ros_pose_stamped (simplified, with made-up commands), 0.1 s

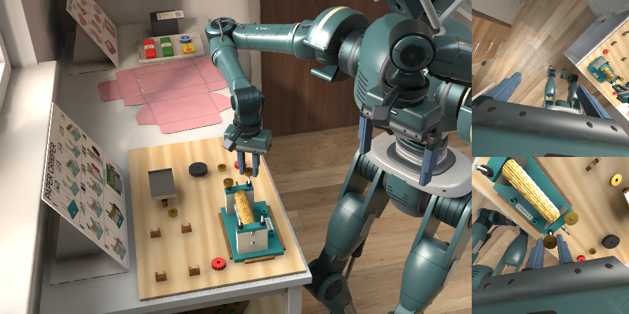R 311 -258 151, -1 -1 -100, 50 -86 0, 24. L 405 218 478, 0 0 -100, 0 -100 0, 110. Base. Camera 1103 657 1065, -51 -63 -58, -75 66 -4
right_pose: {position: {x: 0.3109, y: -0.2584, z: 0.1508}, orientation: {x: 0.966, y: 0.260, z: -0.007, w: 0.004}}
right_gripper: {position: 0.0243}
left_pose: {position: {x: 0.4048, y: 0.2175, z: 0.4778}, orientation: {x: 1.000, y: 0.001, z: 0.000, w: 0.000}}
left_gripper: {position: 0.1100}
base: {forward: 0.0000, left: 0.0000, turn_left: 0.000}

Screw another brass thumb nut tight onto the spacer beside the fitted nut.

right_pose: {position: {x: 0.3113, y: -0.2573, z: 0.1502}, orientation: {x: 0.966, y: 0.258, z: -0.006, w: 0.003}}
right_gripper: {position: 0.0133}
left_pose: {position: {x: 0.4049, y: 0.2175, z: 0.4778}, orientation: {x: 1.000, y: 0.001, z: 0.000, w: 0.000}}
base: {forward: -0.0002, left: -0.0001, turn_left: 0.000}
